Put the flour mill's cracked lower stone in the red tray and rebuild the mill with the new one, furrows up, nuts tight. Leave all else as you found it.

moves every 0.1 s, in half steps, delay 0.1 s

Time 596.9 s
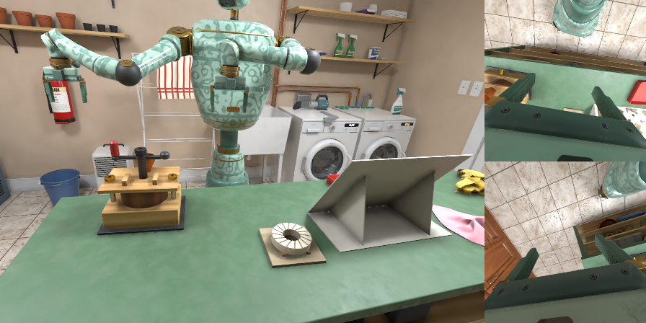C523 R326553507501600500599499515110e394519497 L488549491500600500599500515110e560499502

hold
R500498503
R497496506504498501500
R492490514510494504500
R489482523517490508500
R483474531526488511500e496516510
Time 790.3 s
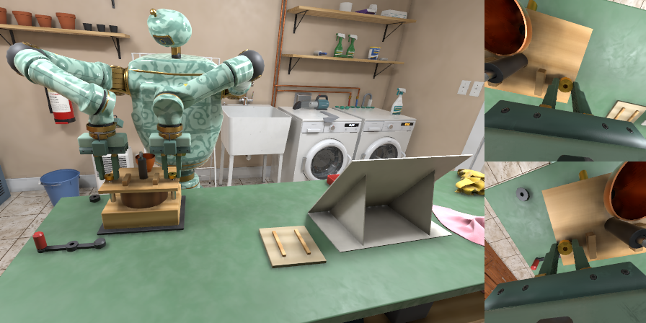C523 R409586413500600500598500519027e346510444 L451586421500600500598500520025e505505462

R501500501500538500500 L500504503500540500500
R501500501500560500500 L500504503501562499500
R500500503500578500500 L500504503501578499500
R500500503499594501500 L500504503500594500500
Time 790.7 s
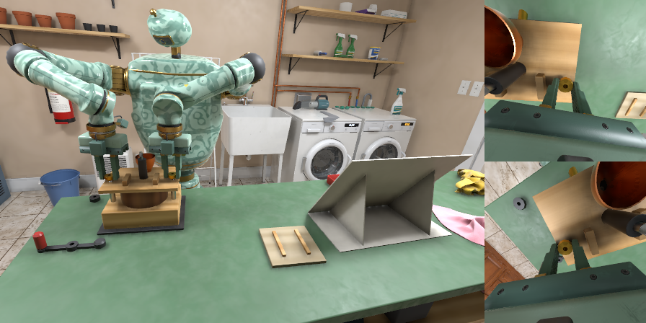C523 R408586413500600500600500495027e346511444 L451586421500600500600500494025e507508462

R501500501499606501500 L500504503501606499500e513534496
R501500501500612500500 L500504503501612499500
R501500501500612500500 L501504501500612500500
R501500501500612500500 L501504501500612500500
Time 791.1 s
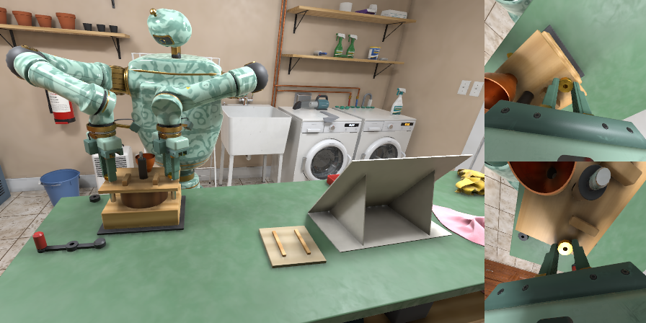C523 R408586413500600500570500428027e345513443 L451586421500600500570500429025e510515461

R501500501500612500500 L501504501499614499500
R501500501500612500500 L503504500499614499500
R501500501499612499500 L503504500499614499500
R501500501500612500500 L503504500499612499500
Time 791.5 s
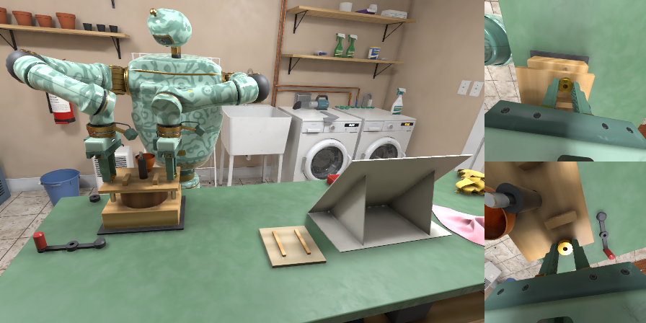C523 R408586413500600500485500401027e344516443 L450586422500600500486500401025e512524460

R501500501499612501500 L504504499499612499500
R501500501499612501500 L504504499499612499500
R503500500500610500500e497506500 L503504497499612499500
R503500500500610500500 L503506497499612499500e500530500
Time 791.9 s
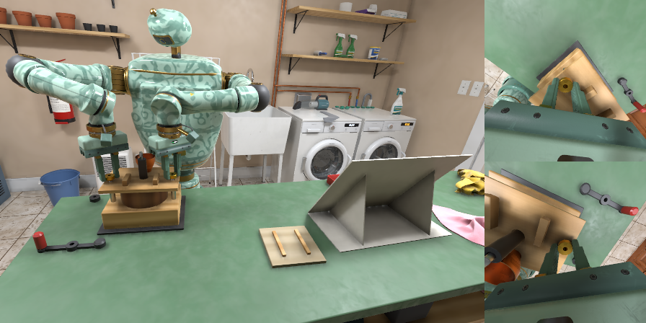C523 R408586413500600500418500443027e344519443 L451586422500600501418500442025e512531460

R503500500499612501500 L503506497497614500500
R503500500499612501500 L500506497499614501500
R503500500500612500500 L500506497500614500500
R503500500500612500500 L500506497499614501500
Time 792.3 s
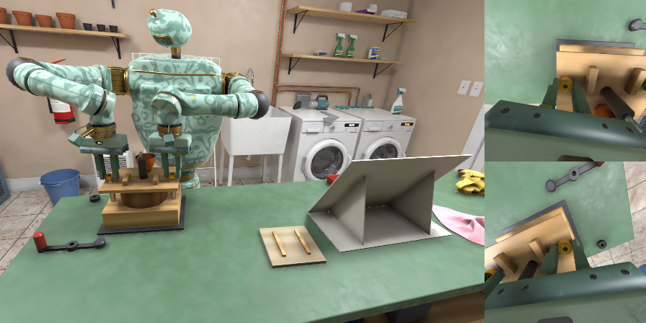C523 R408586413500600500401500511027e343521443 L451586422500600501401500510025e512536460

R503500500500612500500 L499506496499612501500
R503500500500612500500 L497506497500612500500
R503500500500604500500 L497504497500606500500
R503494500500566500500 L497500497499568501500
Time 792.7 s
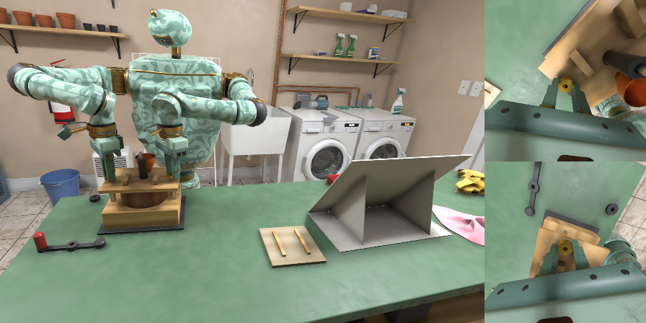C523 R408586413500600500440500580027e343524443 L451586422501600500440500580025e511542461

R503490500 L496496499499526501500
R503490500499504499500 L497494500
L497494500499502501500
hold
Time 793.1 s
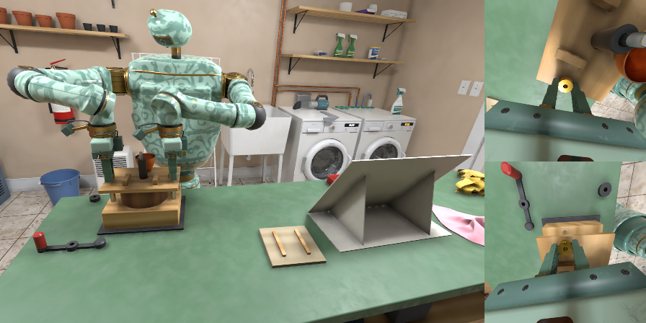C523 R408586413500600500467500594027e342526443 L451586422501600500466500594025e510544461

hold
R503492500500500500513 L496494499499500501515
R503496500500492500500 L496492499499492501500
R500498500500452500500 L497494500500454500500
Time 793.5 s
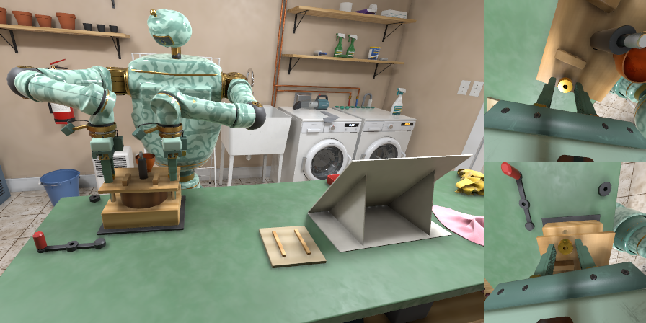C523 R409585413500600500465499594040e343525442 L451586421500600500464500593040e510544461

R499502501500412500500 L501498501500414500500
R499500501501390499500 L501498501499392501500
R500500503501386499500 L501498501499386501500
R500498500500386500500 L500500500500386500500
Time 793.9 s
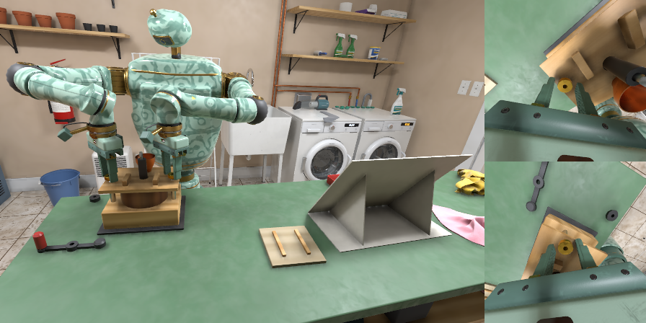C523 R408586413500600501417500556040e343523443 L451586422500600500417500556040e511539460

R500498500500386500500 L500500500500386500500
R500498500500388500500 L500498500500388500500
R499500501500388500500 L501498501500388500500
R500498503501386499500 L500498503499386501500
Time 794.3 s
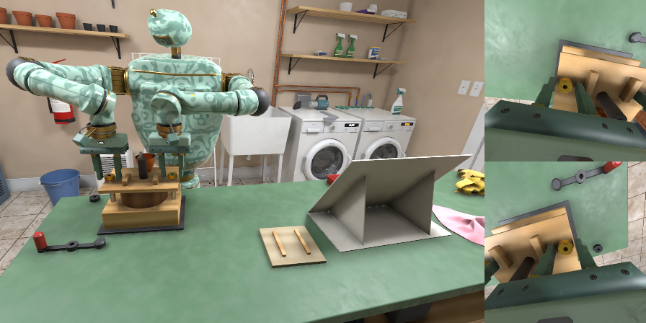C523 R409586413500600500403500477040e344520443 L451586421501600500403501477040e512532460

R500500503501386499500 L500498503499386501500
R500498500500386500500 L500498500500386500500
R500498500500388500500 L500500500501388501500
R500498500500388500500 L499500501501388501500
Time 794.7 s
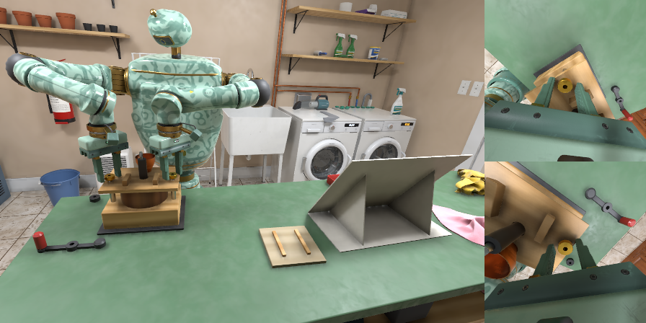C523 R409586413500600500461500408040e344516443 L451586421500600500461500408040e512523460

R499498501500388500500 L500498503500388500500
R500500503501386499500 L500498500500388500500
R500500503503386500500 L500498500500388500500
R500498500500386500500 L501498501500386500500
